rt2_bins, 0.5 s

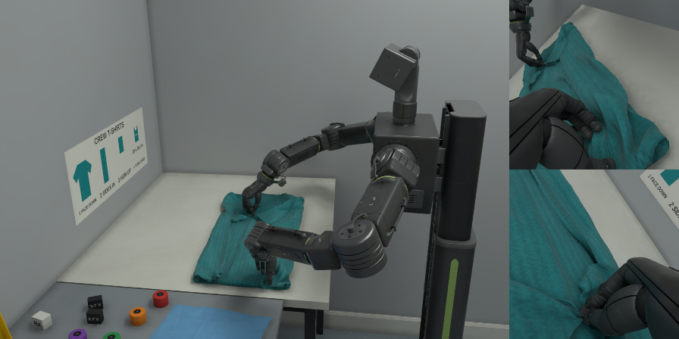R 543 -132 26, 3 -5 -100, 85 52 0, 0, tips 11 38 103, 18 39 105, 3 43 107, -11 41 103, -24 42 92. L 386 261 20, 1 -4 -100, -15 99 -4, 30, tips 13 -18 105, 18 -61 105, 4 -61 105, -10 -61 103, -23 -63 92. Base. Camera 105 1427 775, 25 -91 -34, -97 -25 -3

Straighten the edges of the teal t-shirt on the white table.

0 128 128 128 128 128 128 158 127 105 133 128 145 129 128 141 129 129 138 127 129 138 128 128 128 128 128 128 128 157 128 128 128 128 128 129 128 128 128 128 128 128 128 128 128 128 128 128
